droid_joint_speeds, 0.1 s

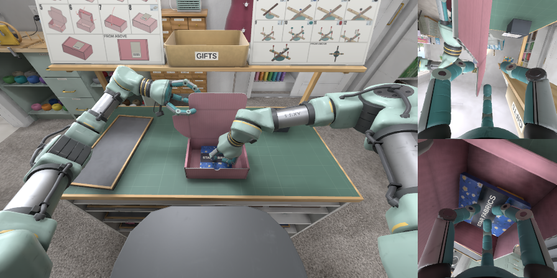R joints 95 29 -109 115 -128 68 83, 485 -47 46, 25 25 -94, -96 19 -21, 26, tips 0 -23 146, 16 9 144, -20 11 146. L joints 67 29 -45 70 -83 91 38, 582 53 239, -8 -96 -28, 80 10 -59, 54, tips 0 35 146, 30 -18 147, -30 -17 147. Torso joints 253. Base. Head 0 46. Camera 105 2 545, 69 0 -72, 0 -100 0

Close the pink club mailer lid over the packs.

[-0.02, 0.00, -0.01, 0.00, -0.03, 0.00, 0.02, 0.60, 0.000, 0.000, 0.000, 0.000, 0.000, 0.000, 0.000, 0.000, 0.000, -0.18, 0.13, 0.18, 0.50, -0.08, -0.38, -0.84, 0.74, 0.000, -0.010, 0.000, -0.010, 0.005, 0.000, 0.010, 0.005, 0.000, 0.000, 0.000, 0.000, 0.00, 0.00, 0.00]
